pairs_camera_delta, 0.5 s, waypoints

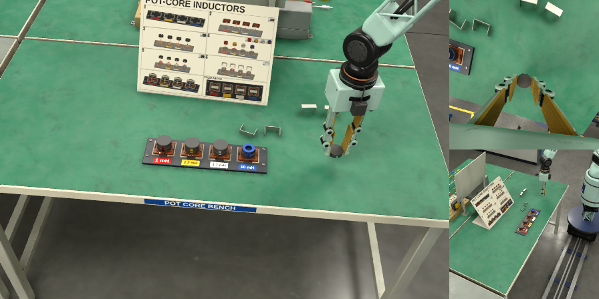R 310 -10 1388, -4 68 73, 99 -7 12, 40. Base. Camera 1065, 5 -68 -73

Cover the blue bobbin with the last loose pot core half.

position x=-174 y=-35 z=-22 rotation rx=-0.6 ry=+5.7 rz=+6.0 grip=-14 | base forward=+0 left=+0 turn_left=+0.0
